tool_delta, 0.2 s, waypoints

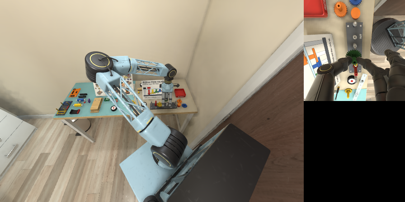R 130 704 637, 0 100 -4, -2 -4 -100, 8, tips 0 -17 175, 30 95 176, 0 14 178, -30 108 170. Base. Camera 1634, 0 77 64, 100 0 0

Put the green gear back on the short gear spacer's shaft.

R487508507498500498492t500513495i500500500m500479491r500501500 B500500500
